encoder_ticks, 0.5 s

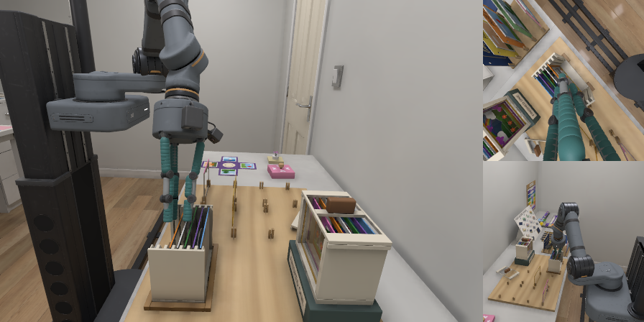R joints -22 87 43 101 -46 19 59, 374 -419 149, 1 -44 -90, -100 1 -1, 24. Torso joints 820. Base. Camera 472 -834 398, 3 94 -33, 100 -2 4
1793,3038,2539,3195,1528,2259,2724,24,820,0,0,2048

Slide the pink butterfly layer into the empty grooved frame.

1745,3050,2450,3268,1543,2293,2719,56,820,0,0,2048
